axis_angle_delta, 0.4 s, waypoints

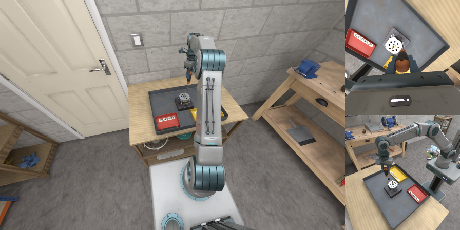R 692 -138 270, 0 1 -100, 70 -71 -1, 31. Base. Camera -4 135 756, 60 -13 -79, -21 -98 0

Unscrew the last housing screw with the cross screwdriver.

position: 0.0 0.0 -1.2; rotation: 0.00 -0.01 -1.00 5.9; gripper: 0.0
base: 0.0 0.0 0.0
